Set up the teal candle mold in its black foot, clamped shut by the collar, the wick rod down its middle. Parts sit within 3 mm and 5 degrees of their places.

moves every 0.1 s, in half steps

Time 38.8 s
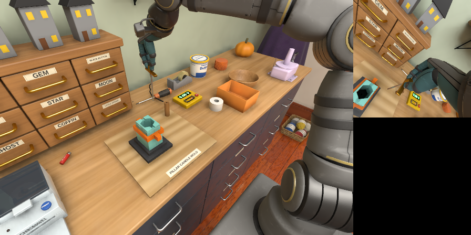C540 R480554374501600499439501579008t513528605i517549605m503549606e569520316

R476544392498474501500e505498495
R486576422498482501500e502502507
R498600454e495506517
R505612474e490510522
R508616488499498502500
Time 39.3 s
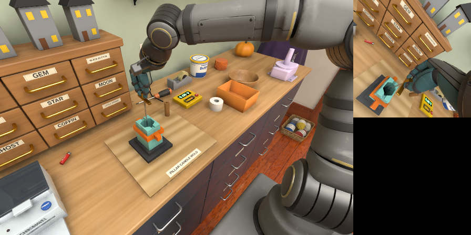C540 R476572362501600499432502573008t513528605i517549605m503549606e571518312

R508614492t499511496i500494498
R510598494
R510578494
R509546496
R507522496
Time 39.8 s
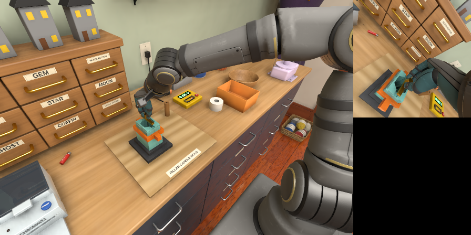C540 R476589361501600499431502573008t513529604i518549605m503549606e568518313

hold
hold
hold
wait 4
R510496494508498502500
R510498494513496504500
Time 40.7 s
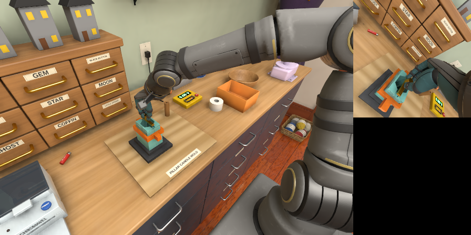C540 R476590361501600500431500572008t513529604i518549605m503549606e568518312

R508500494
R508502494508496502500
R509502496501498502500
R511500497
hold
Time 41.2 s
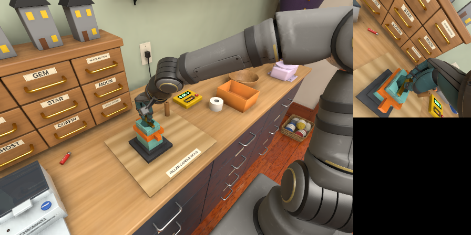C540 R476592361500600504430497571008t513529604i518549605m503549606e567517310

R508496494502500501500
R504496493504500499500
R502496492505500497500
R506496493502500499500
R511494499499500502500
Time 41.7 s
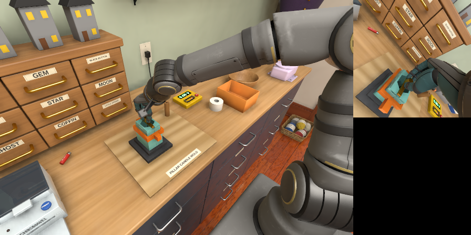C540 R476592361501600506430497571008t512529604i518549605m503549606e565517309

R514494502496500505500
R514494502
R511494497
R508496494
R506494493500500500500
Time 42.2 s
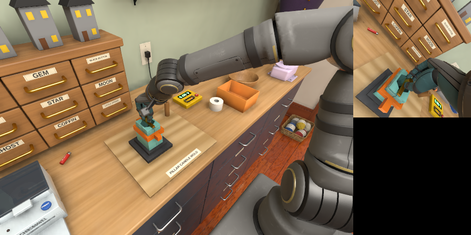C540 R476592361500600505430497571008t512529604i518549605m503549606e566517309

hold
hold
hold
R507500496
R507504496m501494497
hold
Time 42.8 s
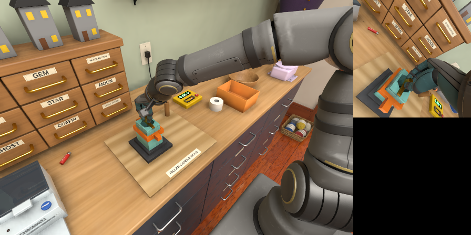C540 R476593361500600505430497571008t512529604i518549605m503549606e566517310

Rt500508498i500495499m501496498
Rt500503500i500498500m500499500
R509494496t500499500i500501500m500501500
Rt500499500
Rt500498500i500502500m500502500
Rt500498500i500503500m500502500
Rt500494500i500506500m500508500
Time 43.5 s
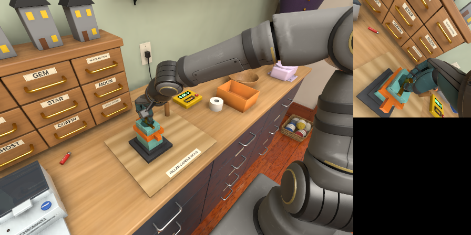C540 R476593361500600505430497571013t512526605i518552605m503552606e566517309

Rt500493500i500508500m500509500
Ri500506500
Rm500503500
hold
R507484496
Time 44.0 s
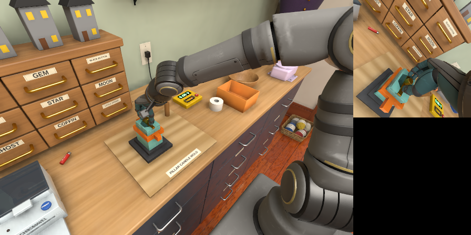C540 R476593361500600505430497571027t512520605i518559605m503560606e566517309

R509464496
R515440492m501500499e516506519
R523420484e527504514
R536414468e541500503
R548420453498498499500e548500492
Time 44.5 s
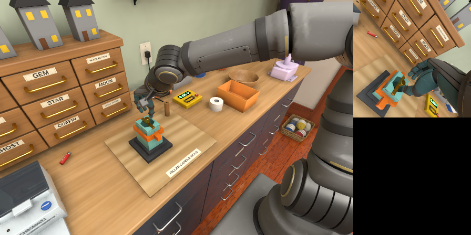C540 R477583360501600505430497571028t512519605i518559605m504560605e570517307

R552432446e549502495
R547448449e540504499
R536468458
hold
R513498485498500499500
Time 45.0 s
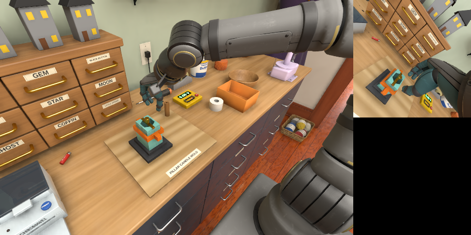C540 R484572352500600505429497571028t512519605i518559605m504560605e582518307

R509502490
hold
hold
hold
hold
